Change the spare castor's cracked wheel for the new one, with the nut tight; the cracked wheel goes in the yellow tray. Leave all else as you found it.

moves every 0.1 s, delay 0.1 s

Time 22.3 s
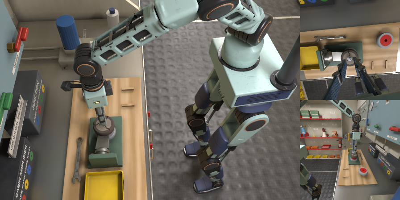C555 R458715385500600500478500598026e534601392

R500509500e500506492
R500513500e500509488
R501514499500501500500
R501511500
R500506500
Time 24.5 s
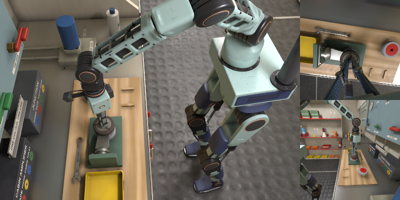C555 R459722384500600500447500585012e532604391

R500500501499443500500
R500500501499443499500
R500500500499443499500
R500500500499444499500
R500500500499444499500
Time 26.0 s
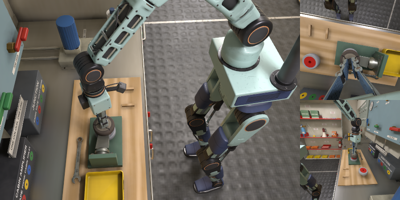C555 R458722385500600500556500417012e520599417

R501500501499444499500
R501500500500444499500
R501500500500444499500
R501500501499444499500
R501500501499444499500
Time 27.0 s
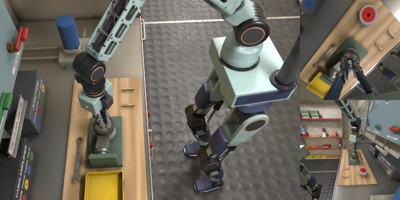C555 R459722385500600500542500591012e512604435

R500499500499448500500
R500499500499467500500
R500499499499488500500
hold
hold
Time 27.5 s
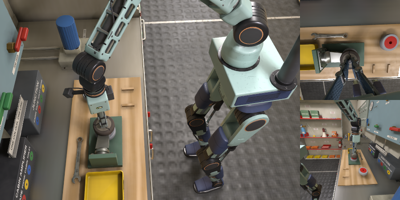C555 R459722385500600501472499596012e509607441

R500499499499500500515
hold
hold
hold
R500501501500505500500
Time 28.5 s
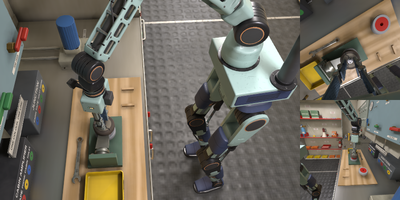C555 R458722385500600500530500595027e511605436

R500499500500560500500
R499500500500560500500
R500500501501560500500
R500500500501559500500
R500500500501559500500
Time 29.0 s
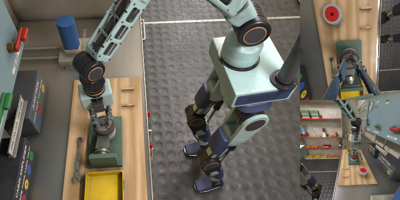C555 R459722385500600500599500514027e516601426

R500500501501559500500
R500500500501559500500
R500500500501560500500
R500500500501560500500
R500500500501559500500
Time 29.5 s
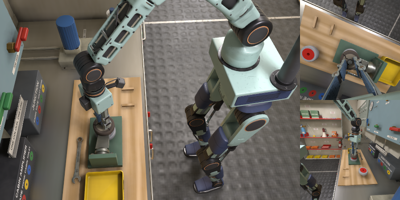C555 R459722385500600500556500417027e520599417

R500500500501559500500
R500500500501560501500
R500500500501560501500
R500500500500560500500
R500500500500559500500
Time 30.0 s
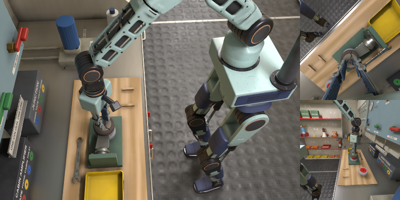C555 R459722385500600500449500414027e525599408

R500500500501559500500
R500500500501559500500
R500501500501559500500
R500501501501559500500
R500500500501560501500
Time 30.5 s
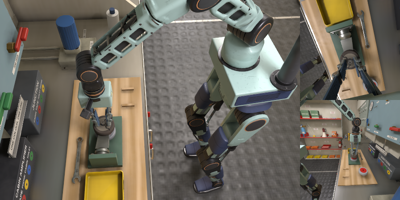C555 R459722385500600500400500508027e528601398

R500500500501559501500
R500500500501560500500
R500500500500555500473
R500500500500535500500
hold
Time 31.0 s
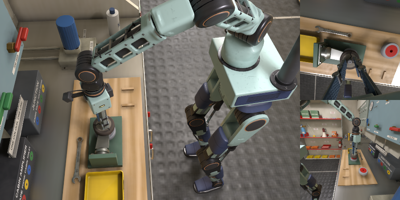C555 R459722385500600500462500593027e532605389

hold
hold
hold
hold
hold
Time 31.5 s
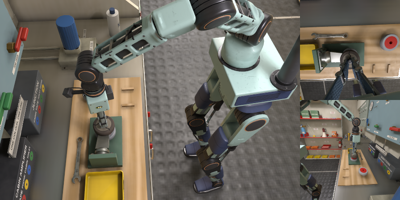C555 R459722384500600500472501596012e533605388

R500500501501496500500
R500500501500476500500
R500500501500453500500
R500500501500442500500
R500500501499440500500
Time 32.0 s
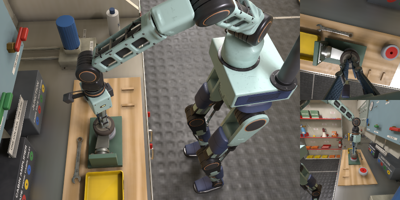C555 R459722384500600500440500580012e532603391

R500500501499440499500
R500500501500441499500
R500501501499441499500
R500501501499441499500
R500501501499441499500
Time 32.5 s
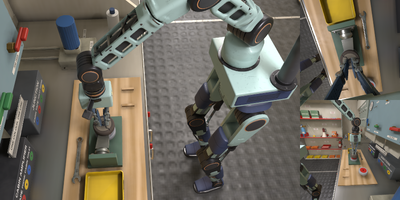C555 R458721385500600500402500480012e528600401

R501501501499441499500
R501501501499441499500
R501501501500440499500
R501501501500440499500
R501501501499439499500
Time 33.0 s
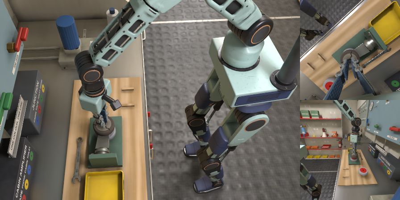C555 R458721385500600500474500403012e524599410

R501501501499440499500
R501501501499441499500
R501501501499440499500
R501501501500440499500
R501501501499440499500
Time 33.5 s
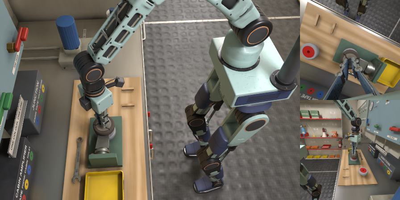C555 R458721385500600500576500435012e519599419

R501501501499440499500
R501501501499440500500
R501500500500440500500
R500500500500440499500
R500500500499441499500
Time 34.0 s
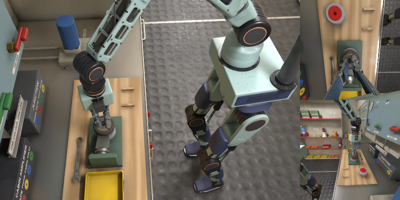C555 R458721385500600500591500541012e515601428

R500500500499441500500
R500500500499441500500
R500500500499440500500
R500500500499445500500
R500500500499465500500
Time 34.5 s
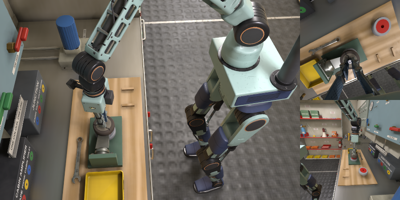C555 R458721385500600501503499600012e511605437

hold
hold
hold
R500500500499500499515
hold
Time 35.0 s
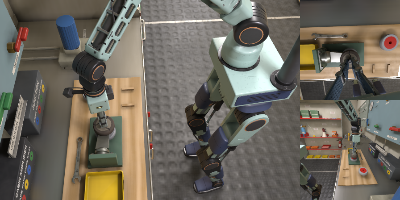C555 R458721385499600500473499596012e509607440

R500500500500500500500
hold
R500500500500513500500
R500501500500537500500
R500500500500554500500
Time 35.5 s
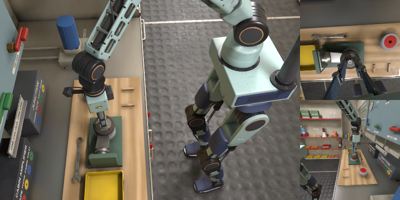C555 R458721385500600500480500598027e510607440

R501500500501559500500
R500500500501560500500
R500500500501560500500
R500500500501560500500
R500499500501559500500
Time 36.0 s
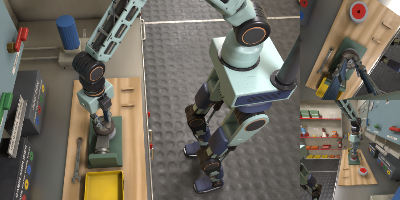C555 R459722385500600500577500564027e514602431

R500500500500560500500e506496487
R500500500500560500500
R500500500501559500500
R500500500501559500500
R500500500501560500500
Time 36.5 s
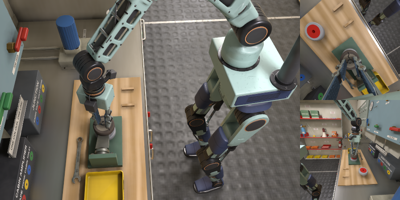C555 R458721385500600500591500459027e518600422

R500500501501560500500
R500500500501560500500
R500500500501559500500
R500500500501559500500
R500500500501559501500
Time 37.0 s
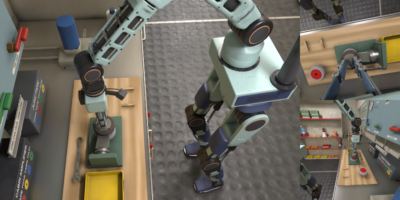C555 R459721385500600500503500400027e522599413

R500500500501560501500
R500500500500559500500
R500500500500560500500
R500500500501560500500
R500500500501560500500
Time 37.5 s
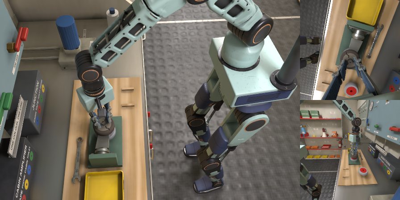C555 R458721385500600500411500454027e526599404

R500500500501559501500
R500500500501559501500
R500500500501560500500
R500500500500560500500
R500501500500559500500
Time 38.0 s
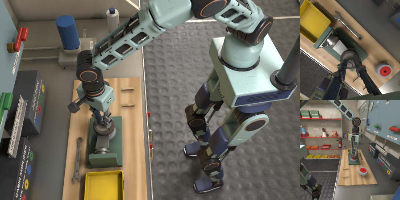C555 R459721385500600500420500560027e530602394

R500500500501545500473
R500500500501523500500
hold
hold
hold
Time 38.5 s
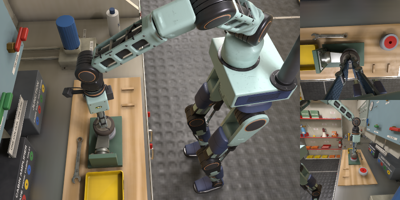C555 R459721384500600500473500596013e533605388

hold
hold
hold
R500500501500486500500
R500500501500463500500
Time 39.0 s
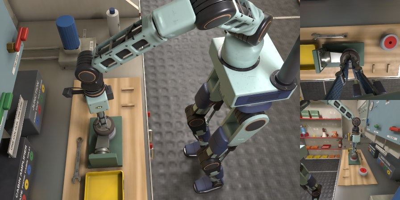C555 R459721384500600500473500596012e533605388

R500500501499447500500
R500500501499441500500
R500500501499440499500
R500500501499440499500
R500500501499439499500
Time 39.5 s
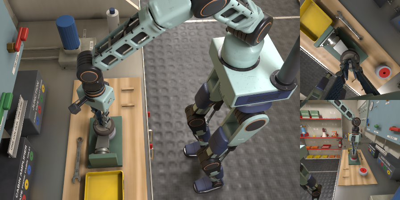C555 R459721384500600500407500537012e530601396

R500500501499440499500
R500500501499441499500
R500500501499441499500
R500500501499440499500
R500500501499441500500
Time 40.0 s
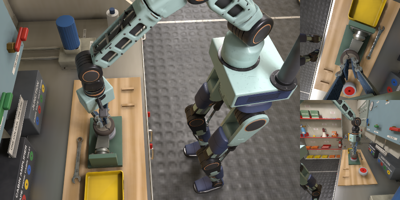C555 R458721385500600500427500431012e526599406

R500500501499440500500
R500500501500440499500
R500500501500440499500
R500500501499441499500
R500500501499440499500
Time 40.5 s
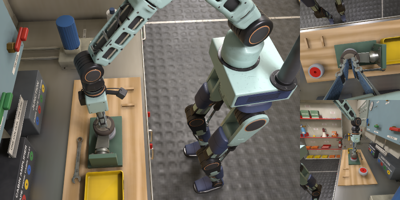C555 R458721385500600500530500405012e522599415

R500500500499441499500
R500500500499440500500
R500500500499440500500
R500500500499440499500
R500500500499441499500
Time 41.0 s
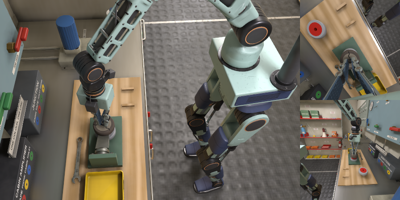C555 R458721385500600500599500486012e517600424

R500500500499441500500
R500500500499440500500
R500500500499440499500
R500500500499441499500
R500500500499441500500
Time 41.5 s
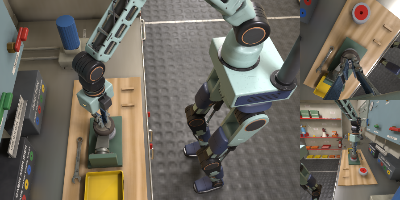C555 R458721385500600501556500583012e513603433

R500500500499441500500
R500500500499453499500
R500500500499478499500
hold
hold
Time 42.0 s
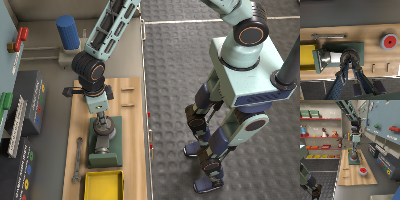C555 R458721385500600501473499596012e509607440

R500500500499500500515
hold
hold
hold
R500500500500504500500
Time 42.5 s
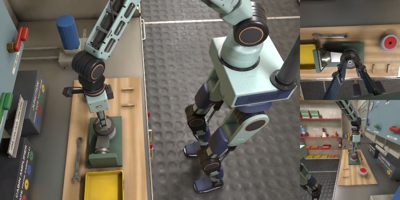C555 R458721385500600500472500596027e509607441

R500500500501525500500
R500500500501547500500
R500500499500557500500
R501500500500559500500
R500500500501560500500
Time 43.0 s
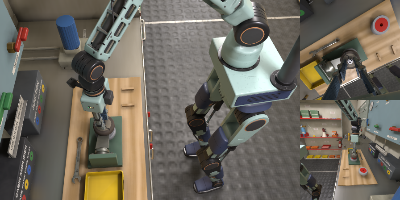C555 R458721385500600500530500596027e512604436

R500500500501559500500
R500499500501560500500
R501500500501560500500
R500500500501559500500
R500500500501560500500
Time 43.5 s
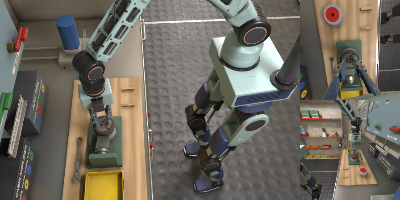C555 R459721385500600500599500514027e516600426

R500500500501559500500
R500500500501560500500
R500500500501560500500
R500500500500560500500
R500500500501559501500
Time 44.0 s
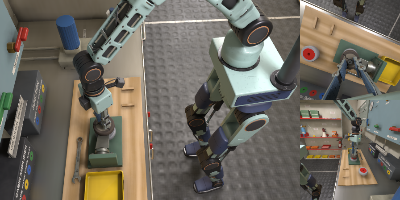C555 R459721385500600500555500417027e520599417

R500500501501559500500
R500500500501559500500
R500500500501559500500
R500500500501559501500
R500500500501560501500
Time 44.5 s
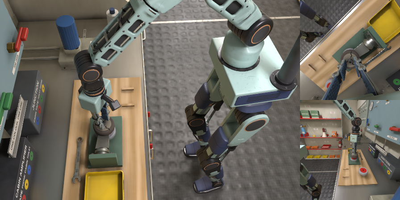C555 R459721385500600500449500414027e525599408

R500500500500560500500
R500500500500559500500e505503487
R500500501501559500500
R500500501501559500500
R500500499501560501500
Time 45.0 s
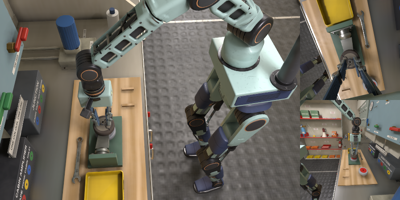C555 R459721385500600500400500508027e528600399

R500500500501560500500
R500500500501560500500
R499500500501556501473
R500500500500534501500
R501501500500512500500
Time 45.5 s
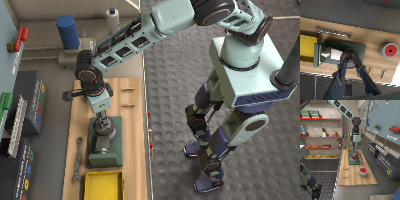C555 R458721385500600500463500593027e532604390

R500500501
hold
hold
hold
hold
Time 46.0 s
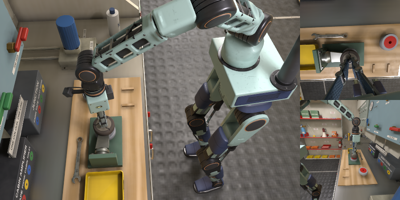C555 R459721384500600500473500596012e533604389

R500500501500496500500
R500500501500476500500
R500500501500455500500
R500500501500446500500
R500500501499444499500
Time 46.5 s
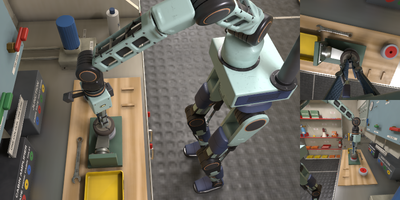C555 R459721385500600500442500582012e532603392

R500500501499444499500
R500500501499445500500
R500500500499444499500
R500500500499444499500
R500500500499444499500
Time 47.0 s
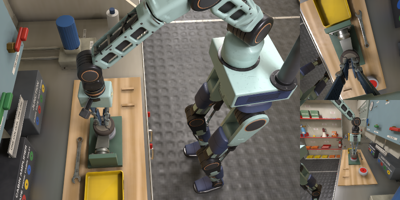C555 R458721385500600500400500491012e528600401

R500500500499444499500
R500500500499444499500
R500500500499445500500
R500500500499445500500
R500500500499445499500
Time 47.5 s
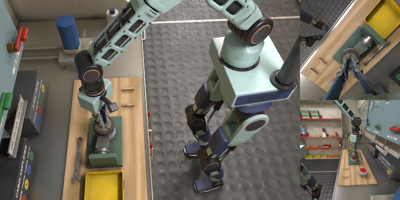C555 R458721385500600500459500409012e524598409

R501500500499445499500
R501500500499445500500
R501500500499444500500
R500500500499444499500
R500499500499444499500
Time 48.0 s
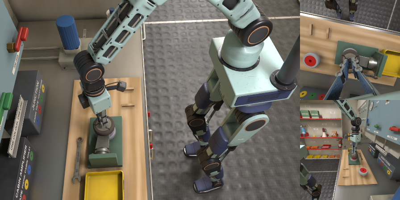C555 R458721385499600500557500418012e520598418

R500499500499444499500
R500499500499444500500
R500499500499445500500
R500499500499445500500
R500498500499444500500
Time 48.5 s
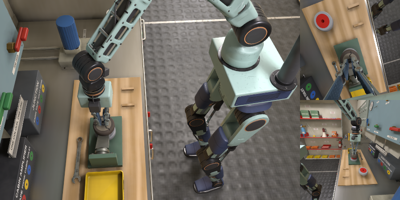C555 R458721385500600500600500509012e516600426

R500498500499445500500
R500498500499448500500
R500499500499468499500
R500501500500488499500
R500501500500498500500
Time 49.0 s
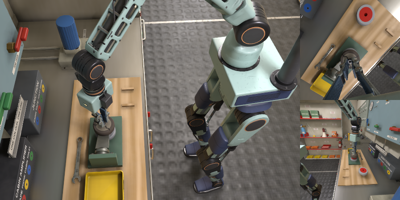C555 R458720385500600500554500584012e513603434

hold
hold
R500498500
R500495500500501500500
R501490502500505500500
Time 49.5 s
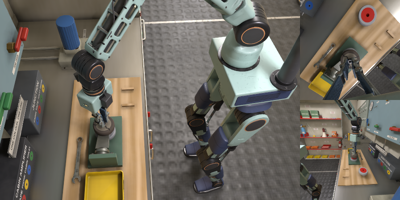C555 R458720385500600500553500585012e513603434

R503488505500512500500
R507490510500524500500
R509494514501536500500
R511497516501543499500
R512499517501546499500
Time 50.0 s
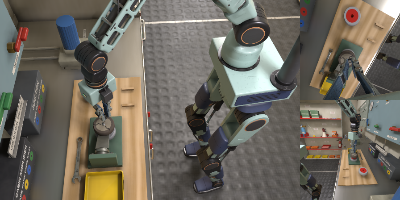C555 R461715389500600500579500562012e518597434

R512500518501546500500
R511501517501546500500
R508505513501545500500
R505512508501543500500
R503523504500534500500
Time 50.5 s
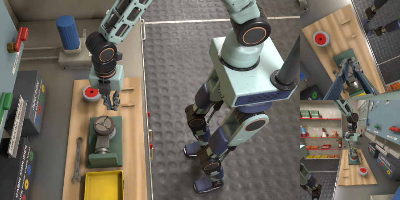C555 R467716397500600500598500480012e526591431

R501532501500523500500
R500537500500512500500
R500536500500504500500
R501528501
R501519500
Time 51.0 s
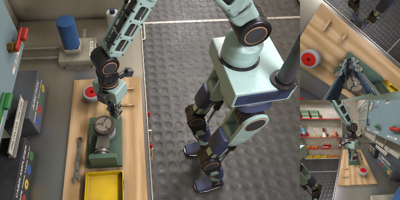C555 R467733398500600500583500445012e519598426

R500511500
R500505500
hold
R500501500
hold
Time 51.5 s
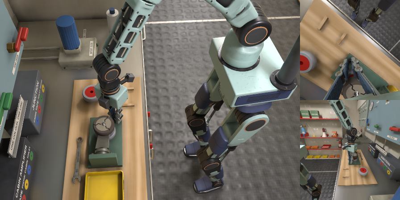C555 R467738398500600500583500445012e516601425

hold
R500501500500500500515
hold
hold
hold
R500500500
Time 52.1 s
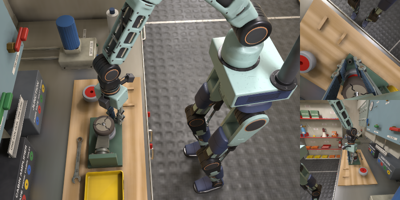C555 R467738398500600500583500445027e516601425

hold
R500496500
R500490500
R500479500
R500467500499501501500
R499460500497504502513
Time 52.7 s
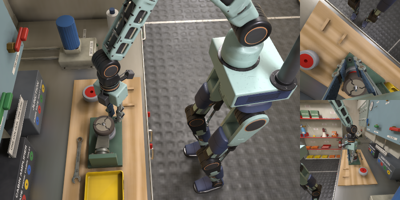C555 R467732398500600500583500445027e518598426

R499461499495508504500
R499468497492513507533
R498476493488518511500
R496485488487521513533
R494493482488521514500
